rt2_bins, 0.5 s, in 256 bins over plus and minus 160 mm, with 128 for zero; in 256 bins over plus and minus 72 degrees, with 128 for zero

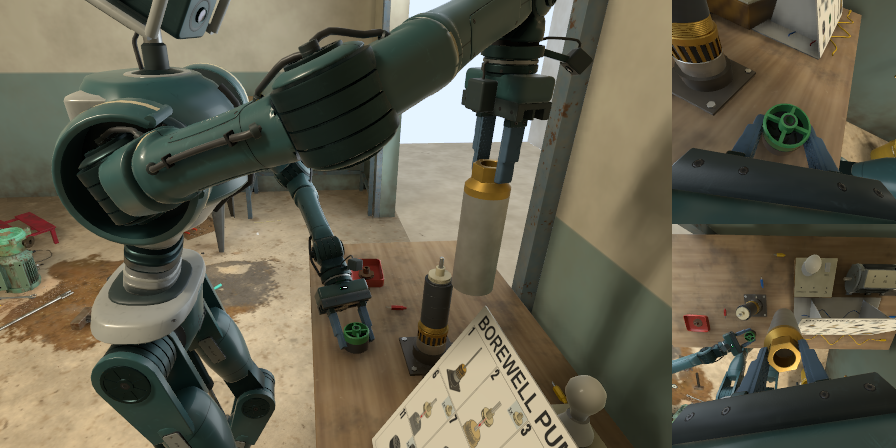R 509 -209 451, 0 0 -100, 25 -97 0, 40. L 357 -38 23, 25 -77 -58, -95 -31 1, 52. Base. Camera 268 -746 633, 6 90 -44, 100 -6 1

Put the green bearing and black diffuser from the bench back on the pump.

0 128 128 128 128 128 128 254 142 142 196 128 128 134 156 128 128 128
